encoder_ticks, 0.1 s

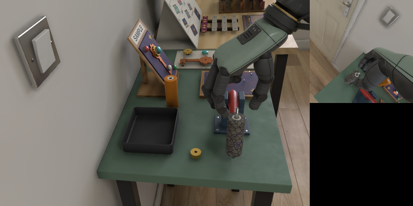R joints -2 5 108 5 -77 -8, 601 56 168, 0 -1 -100, 98 18 0, 43, tips 19 25 149, 31 87 150, 8 87 150, -13 48 79. Torso joints 782. Base. Camera 688 538 530, 13 -80 -58, -99 -9 -10
2024,2110,3280,2103,1170,1958,43,19,25,149,31,87,150,8,87,150,-13,48,79,782,0,0,2048

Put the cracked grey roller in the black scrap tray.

2023,2098,3244,2107,1221,1955,43,19,25,149,31,87,150,8,87,150,-13,48,79,782,0,0,2048
